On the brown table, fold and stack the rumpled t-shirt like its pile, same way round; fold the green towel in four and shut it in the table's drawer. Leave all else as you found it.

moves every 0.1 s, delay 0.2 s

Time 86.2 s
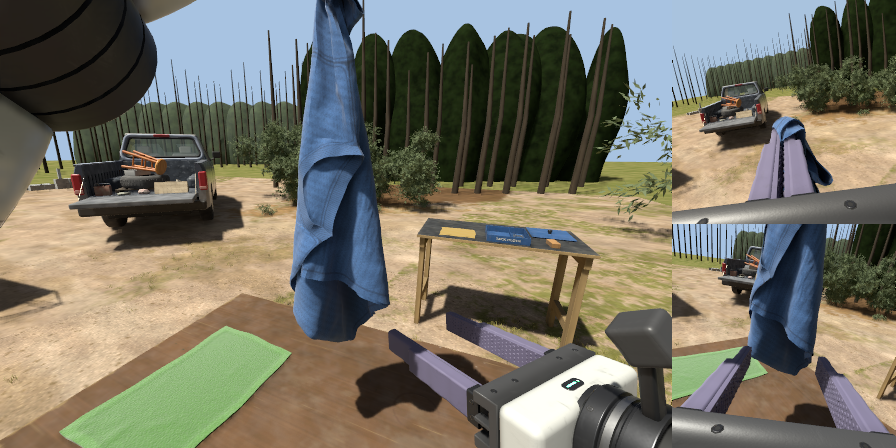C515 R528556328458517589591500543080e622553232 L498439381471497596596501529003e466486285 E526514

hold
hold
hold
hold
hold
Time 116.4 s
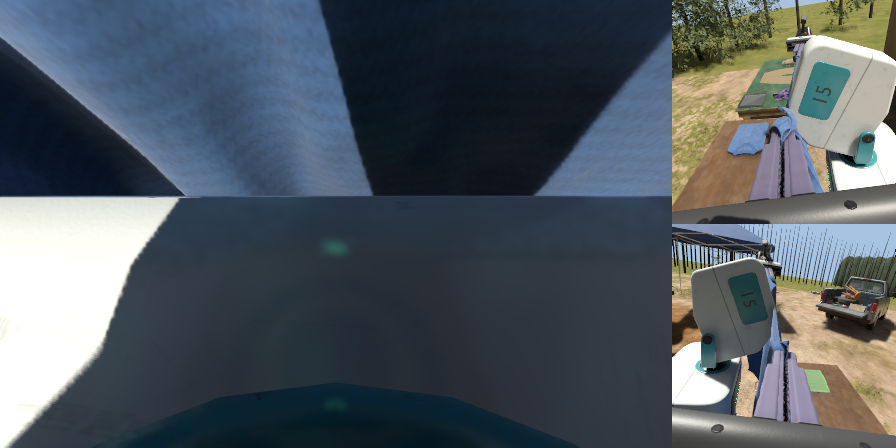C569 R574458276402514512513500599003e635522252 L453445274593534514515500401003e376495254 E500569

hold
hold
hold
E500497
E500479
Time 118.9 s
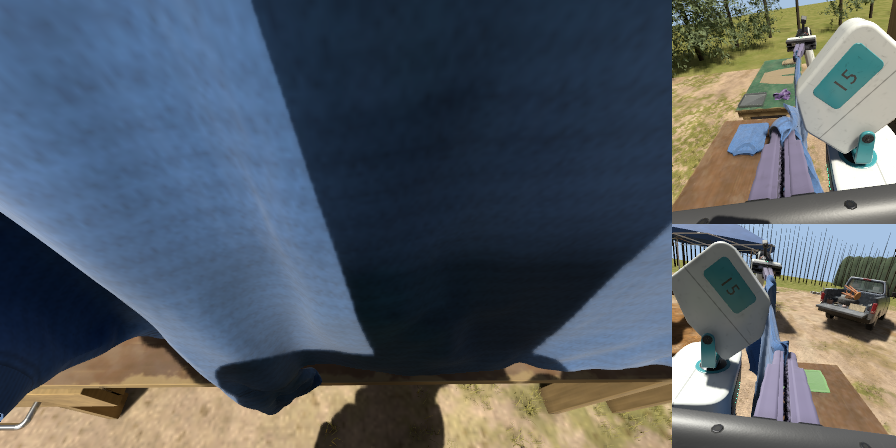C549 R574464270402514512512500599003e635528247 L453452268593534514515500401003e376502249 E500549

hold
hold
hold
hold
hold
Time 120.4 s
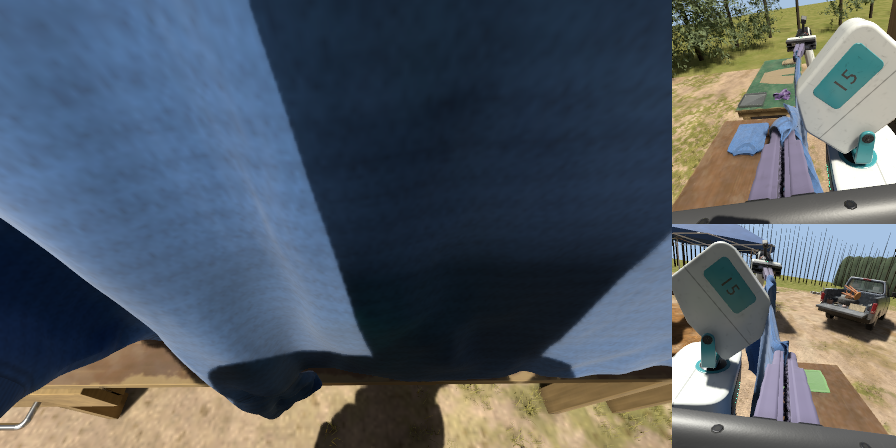C549 R574464270402514512512500599003e635528247 L453452268593534514515500401003e376502249 E500549

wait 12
R496500500 L495506500
R490501500 L489515501499500502500
R484504501 L483525501499500504500
R482508501e501509500 L480531501499500505500
R482511501e500512504 L480535501499500505500
R484514502e500513504 L482536501499501505500
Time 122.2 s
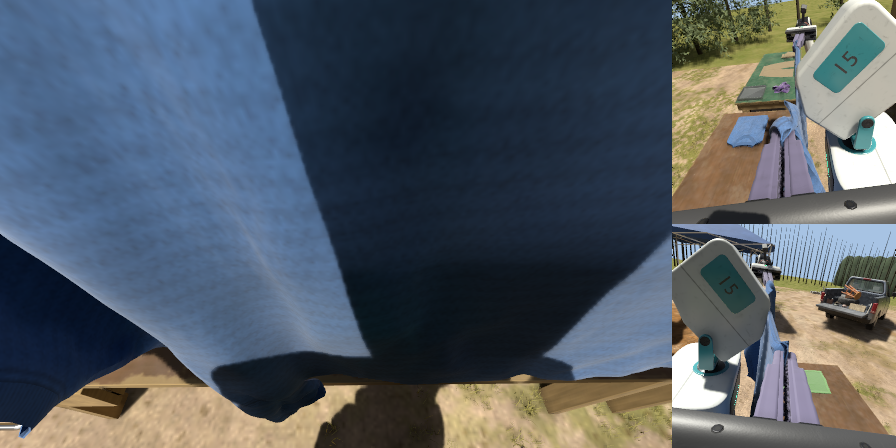C549 R568466270402514512512500599003e635530247 L446462269591539514515500401003e372509246 E500549

R487516502500500500500e501515501 L485538502499500506500
R490518501e500517502 L489539502499500506500e495511494
R493524501500500499500e497522507 L493539501499500505500e491520481
R495530503500501497500e493527516 L495539502500499504500
R496535502e489532520 L495539502500499504500
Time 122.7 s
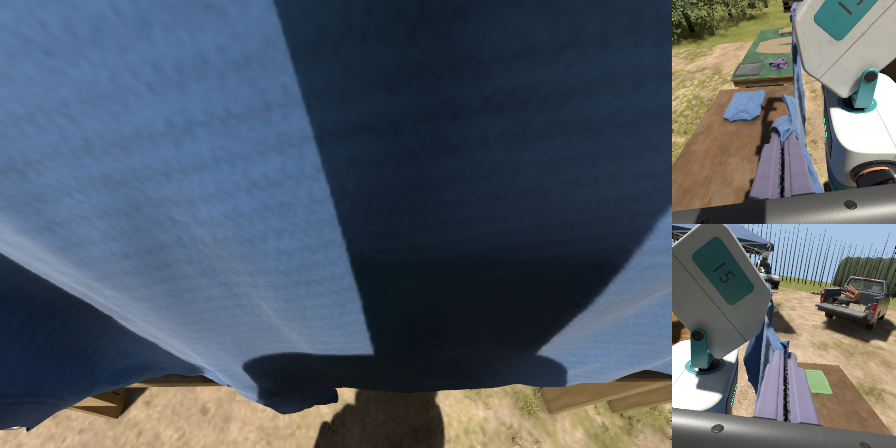C549 R561478272402515513513500599003e635540248 L439485270587548513516499401003e366521238 E500549

R497538502499501497500 L496538503499499504500
R499540503499501497500 L497536503499499504500
R499540502500501497500 L497534502499499505500
R499539503500501497500 L498534503499499505500
R499539505499500497500e489531497 L499536505499499504500
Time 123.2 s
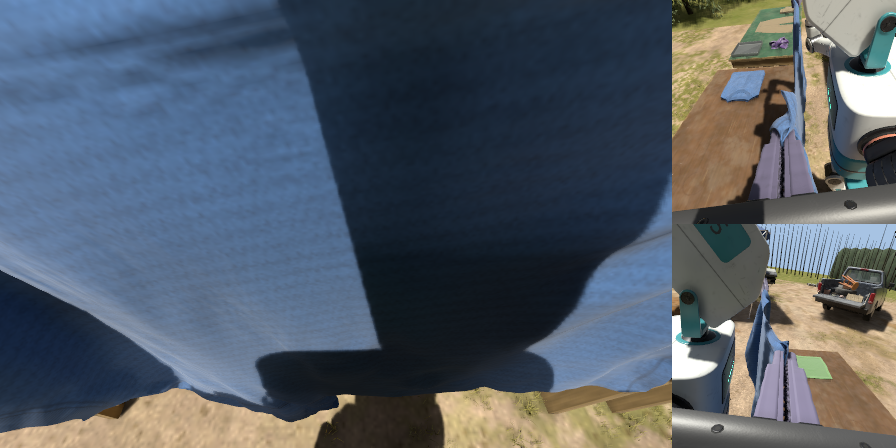C549 R560499273403518516516500599003e628559255 L437506271582555515518500402003e363532227 E500549

R500538508499500496500e490529493 L499536509500498503500
R501537511500501496500 L499535514500497502500
R502534515500502496500 L500534519500496502500
R502531519499502497500 L501532524499496502500
R502529522499501497500e496515488 L502529527499497501500
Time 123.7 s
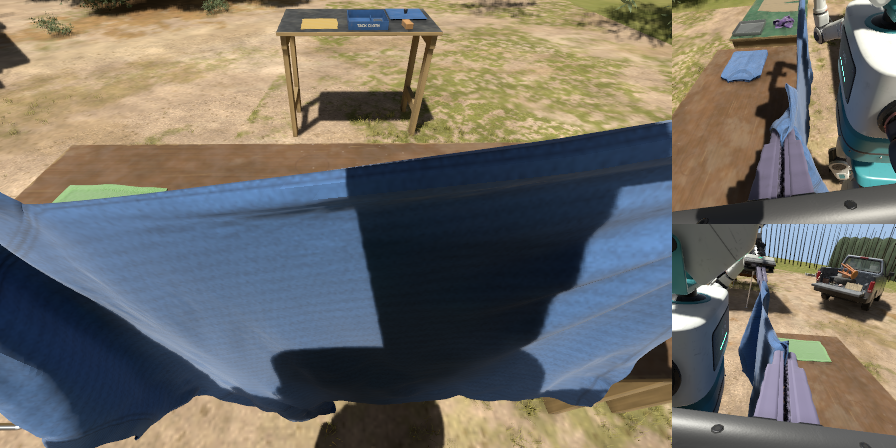C549 R560518278404523518518500598003e621576254 L437524277579559518522500402003e363538217 E500549

R503527523499501497500e501511483 L502527529500497501500
R503525524499502497500e504506481 L502525530500497502500
R503524525500502498500e502505485 L503524531500497502500
R503524525500502498500 L503523532500497501500
R503523526500502497500 L502522532500496501500
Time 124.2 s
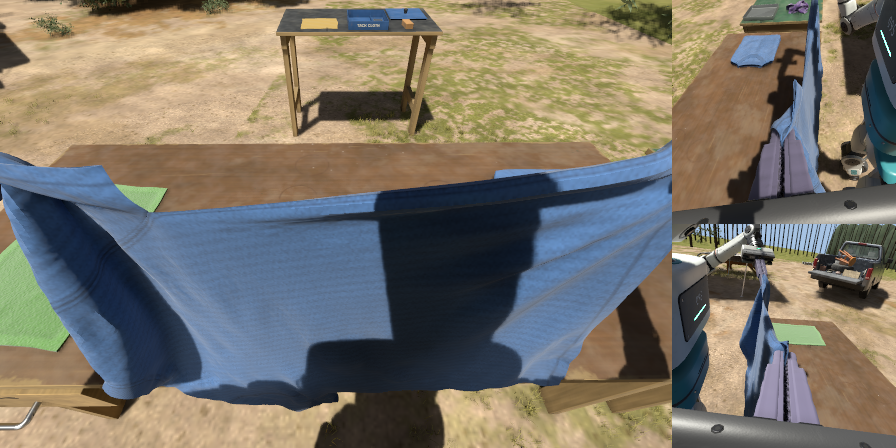C549 R561533291406528519520500598003e620582246 L439539293577561521527499404003e363537220 E500549

R503523526499502497500e504499492 L502522532500496501500
R503523525499502498500e506497489 L503522532500497502500
R503524525500502498500e501501496 L503522532500497502500
R503525526500502498500 L503523532500497501500
R503526526500502497500 L502523532500496501500
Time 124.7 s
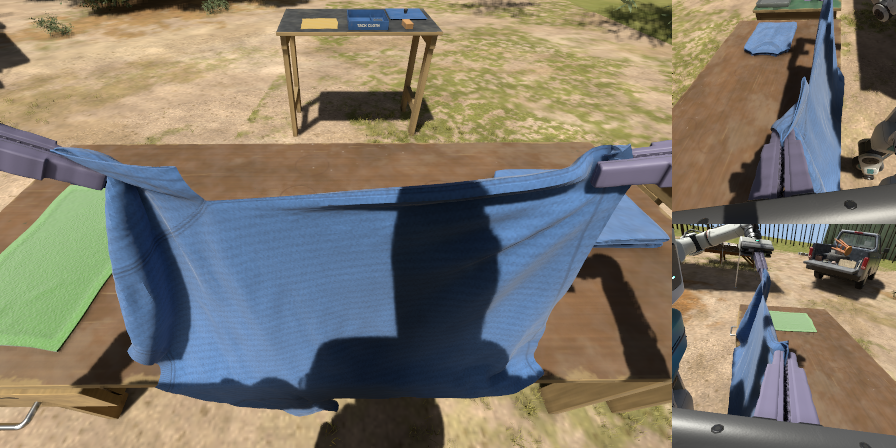C549 R562546305408532521523500597003e620583244 L440552311574563524532499405003e363534230 E500549

R503527525499502497500 L503524531500496501500
R503528524499502497500 L503525531500496502500
R503529525499503497500 L503525531
R504530525499503497500 L503524530500497501500e506497521
R504530524499502497500 L503524530500496501500
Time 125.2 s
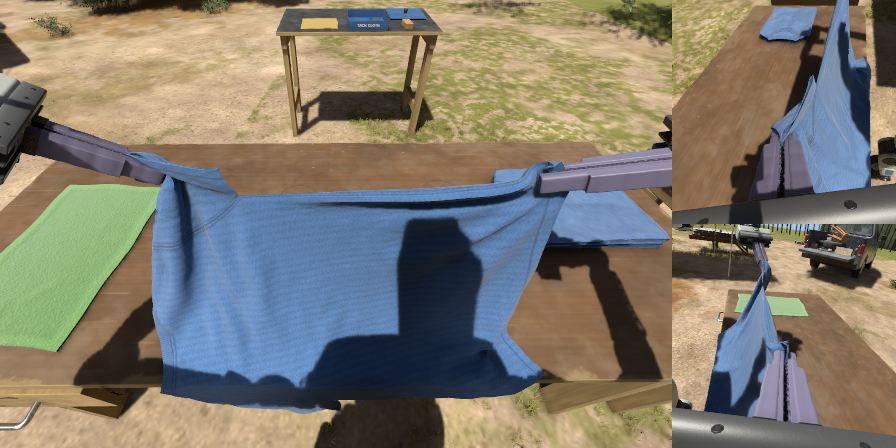C549 R564561319410536524526500597003e618585246 L442565329571565527536499407003e365534242 E500549

R503530524500502497500 L503523531500496502500
R503531525500503497500 L504525531500496502500
R504531526499503496500 L504524531500496501500
R504530525499503496500 L504523531500496501500
R503530525499503497500 L504523531500496502500
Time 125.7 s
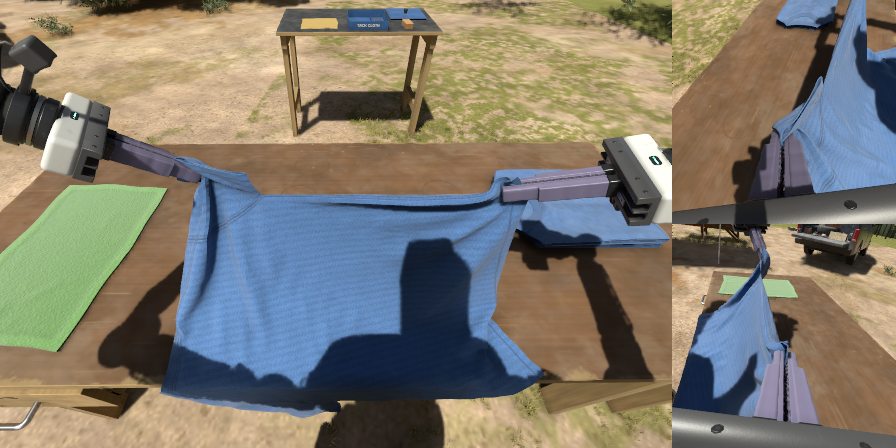C549 R566580335413542527530500596003e614587250 L445581347567567531543499410003e370535256 E500549

R504531525499503497500 L504522531500496502500e515502524
R504531525499503497500 L503522531499497501500e515502525
R504531525499503497500 L503521531499497501500
R503530525499503497500 L504522531500496502500
R504529524499503497500 L504521530500496502500
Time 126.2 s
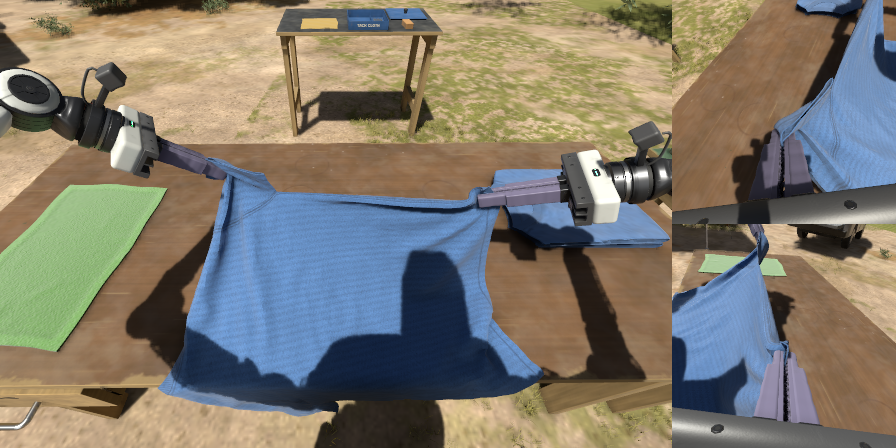C549 R568597349417547529534501594003e610587257 L447593365564570533548499412003e379537270 E500549

R504524520500502497500 L503516524500497501500
R502518514500501497500 L502511517
R501509507 L501505509
L500501503501498500500
R501499500500501500500
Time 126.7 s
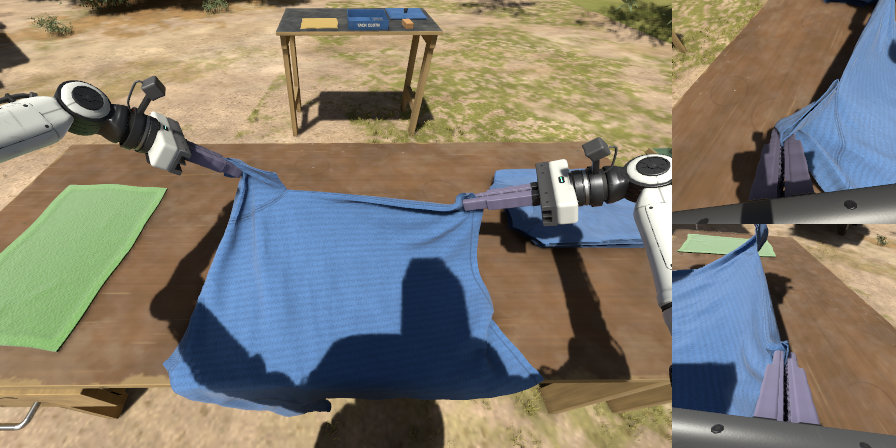C549 R569607356419550531536500593003e606586263 L449600374562570535550499414003e386541279 E500549

hold
R500500500
hold
hold
hold
hold
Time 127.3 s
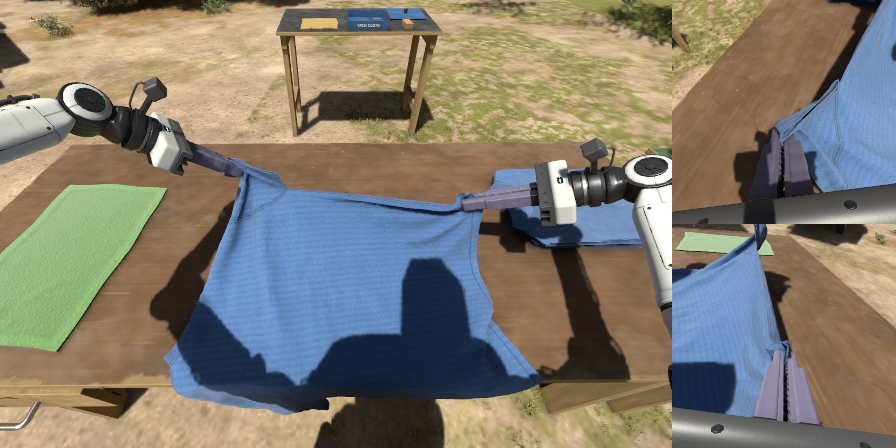C549 R569607356419550531536500593003e606586263 L448600374561570536551500414003e386541278 E500549

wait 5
R500499500 L500499500
Re501503500 Le500499501
Re502506501 Le500501501
Re502509501 Le499505501
Re503510502 Le499508500
Re503512502 Le499509500
Re503513503 L500499500500500500500e500511500
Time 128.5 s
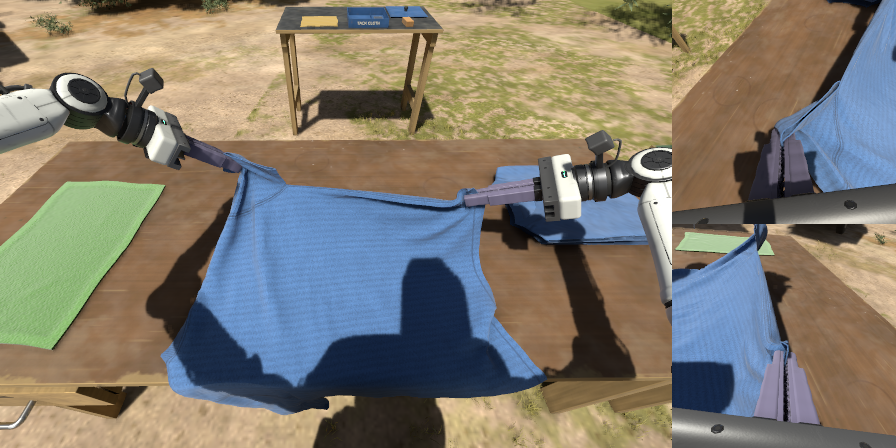C549 R569602356419550531536500593003e607585264 L448595374561570536551500414003e386538278 E500549

Re503513504 Le500512500
Re503513504 Le500511500
Re503513504 Le500511500
Re503513504 Le500511500
Re502513504 Le501511500
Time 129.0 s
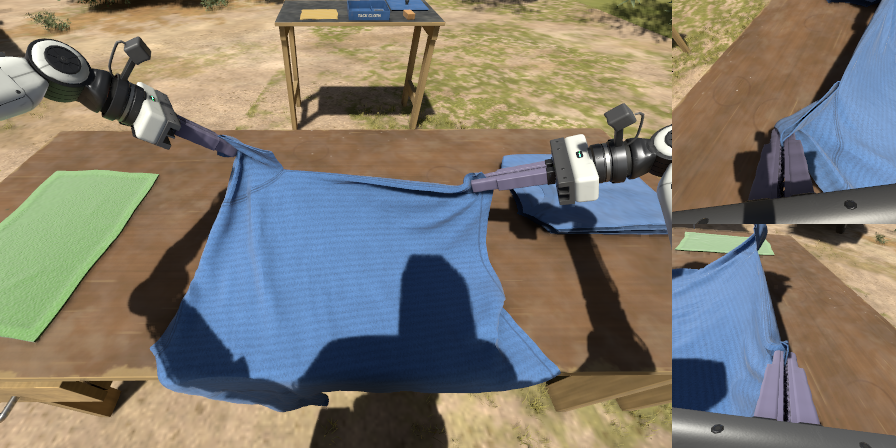C549 R569592357419550531536500593003e609581266 L448584374561570536551500414003e385534278 E500549

Re502511504 Le501510500
Re501509503 Le501508501
Re501507503 L500501500e501507501
Le500505500
R500501500
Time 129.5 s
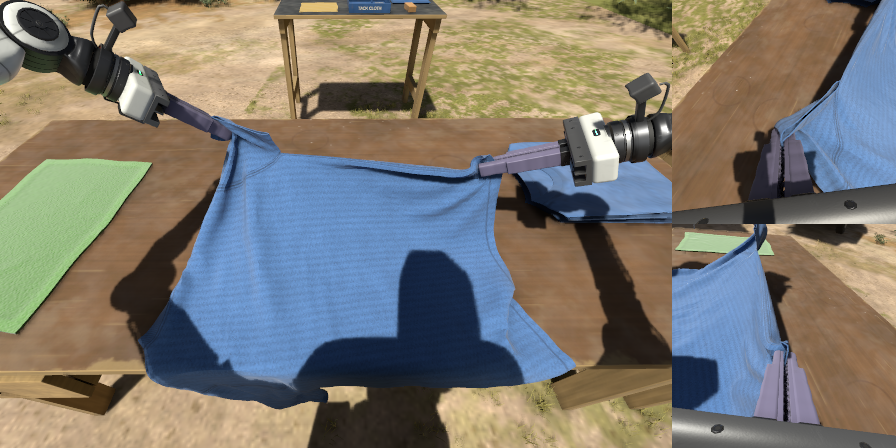C549 R569582356419550531536500593003e610578268 L448575374561570536551500414003e386530278 E500549

hold
hold
hold
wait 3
R500503503500501500500 L499502505501498499500
R500506506500502500500 L499505511501496498500
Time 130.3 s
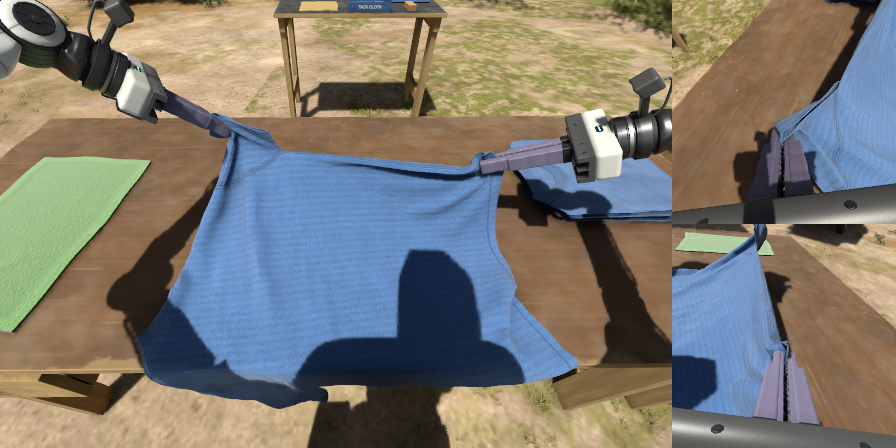C549 R569582356419550531536500593003e610578268 L448575374561570536551500414003e385530278 E500549

R500510510500503499500 L499509518502494497500
R499512513499504499500 L500511522503492497500
R499512515499504499500 L499511524504491497500
R499513515500504499500 L499510525504490496500
R500512516500505499500 L498510525504490496500
